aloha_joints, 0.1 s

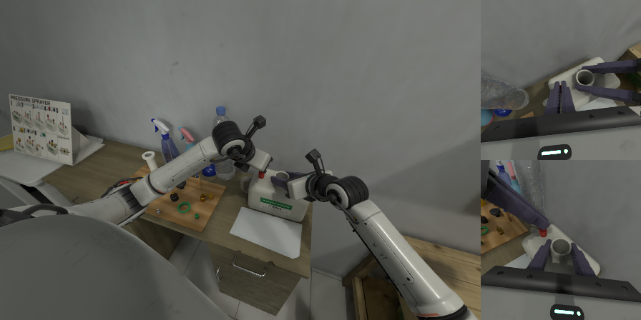R joints 50 2 -58 77 -137 50 -1, 575 185 149, 43 68 -59, 85 -53 0, 49. L joints 30 39 -25 118 -149 89 33, 555 253 177, 63 -4 -78, -6 -100 0, 4. Torso joints 365. Base. Head 36 40. Camera 139 49 594, 62 44 -64, 58 -81 0
[0.520, 0.680, -0.437, 2.057, -2.593, 1.549, 0.579, 0.03, 0.864, 0.026, -1.006, 1.341, -2.392, 0.867, -0.018, 0.39, 0.365, 0.000, 0.000, 0.000, 0.620, 0.699]

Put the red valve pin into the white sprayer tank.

[0.523, 0.679, -0.437, 2.055, -2.592, 1.551, 0.578, 0.35, 0.861, 0.029, -1.004, 1.344, -2.394, 0.861, -0.016, 0.31, 0.365, 0.000, 0.000, 0.000, 0.618, 0.699]
